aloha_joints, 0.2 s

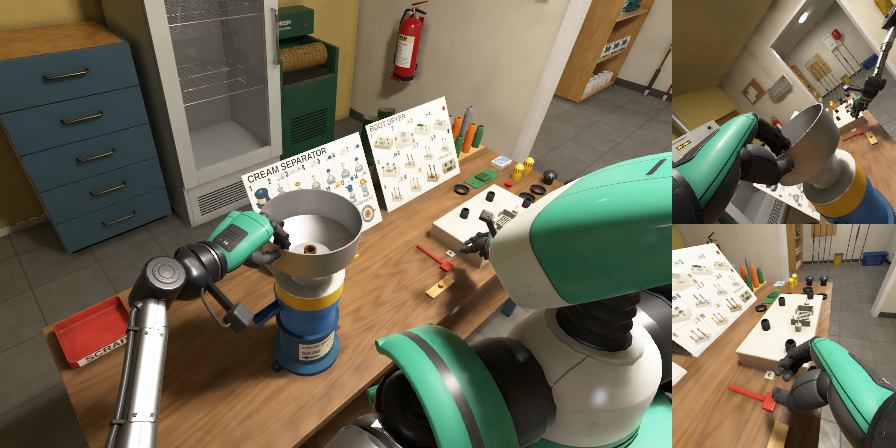R joints 93 67 -113 126 14 -77 164, 535 -272 841, 62 24 -75, 36 -93 0, 15, tips 15 32 125, 24 61 126, 6 62 125, -10 40 66, -22 39 59. L joints 98 115 -76 126 159 -49 -66, 400 290 1117, 39 -49 -78, -42 66 -62, 0, tips 15 -40 124, 23 -55 125, 6 -56 125, -10 -43 56, -22 -42 51. Torso joints 220. Camera -80 401 1586, 70 -31 -64, -36 -93 6
[1.707, 2.015, -1.326, 2.202, 2.775, -0.848, -1.154, 0.00, 0.015, -0.040, 0.124, 0.023, -0.055, 0.125, 0.006, -0.056, 0.125, -0.010, -0.043, 0.056, -0.022, -0.042, 0.051, 1.623, 1.177, -1.978, 2.191, 0.252, -1.341, 2.860, 0.15, 0.015, 0.032, 0.125, 0.024, 0.061, 0.126, 0.006, 0.062, 0.125, -0.010, 0.040, 0.066, -0.022, 0.039, 0.059, 0.220]

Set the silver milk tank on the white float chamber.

[1.738, 2.008, -1.347, 2.185, 2.764, -0.863, -1.145, 0.00, 0.018, -0.052, 0.119, 0.022, -0.047, 0.123, 0.006, -0.049, 0.122, -0.011, -0.042, 0.056, -0.022, -0.042, 0.051, 1.625, 1.178, -1.978, 2.192, 0.253, -1.341, 2.858, 0.15, 0.015, 0.032, 0.125, 0.024, 0.061, 0.126, 0.006, 0.062, 0.125, -0.010, 0.040, 0.066, -0.021, 0.039, 0.059, 0.219]
